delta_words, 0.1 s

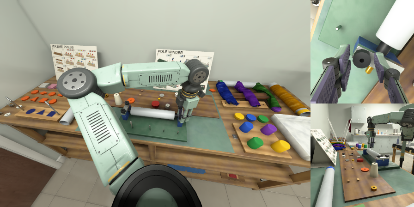R 139 423 333, 0 100 0, -34 0 94, 36. Base. Head 2 45. Camera 530, 0 71 71, 100 0 0

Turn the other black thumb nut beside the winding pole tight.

R left 1 away 1 ccw 29 B500500500
